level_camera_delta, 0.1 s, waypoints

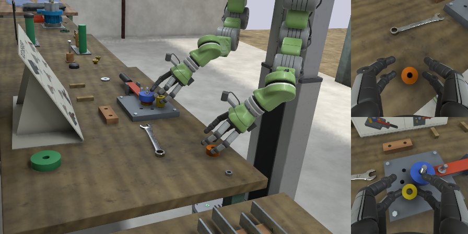R -33 466 1279, -69 71 -13, -18 0 98, 52, tips 18 -34 146, 18 34 147, -18 21 145, -18 -22 145. L 137 488 982, -66 74 11, 17 0 99, 59, tips 19 38 146, 18 -38 146, -18 -38 147, -18 37 146. Base. Camera 1424, 3 39 92, 100 -7 0

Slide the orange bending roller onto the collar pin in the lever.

R500500500t500500500i500500500m500483493r500517493 L501511500500500500501t500499500i500500500m500500500r500501500 B501500500
